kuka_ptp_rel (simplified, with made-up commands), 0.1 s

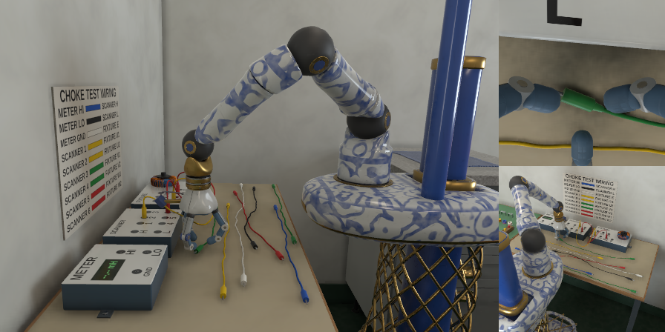R joints -52 59 -47 103 58 46 89, 501 130 818, -1 -2 -100, -41 -91 3, 38, tips 0 -27 133, 23 14 132, -23 14 132. Torso joints 568. Base. Camera 413 1010 1210, -3 -98 -21, -100 3 3

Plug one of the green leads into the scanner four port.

PTP_REL {A1 0.18, A2 0.28, A3 0.28, A4 -0.08, A5 0.23, A6 -0.25, A7 -0.15}
GRIP(37.3)
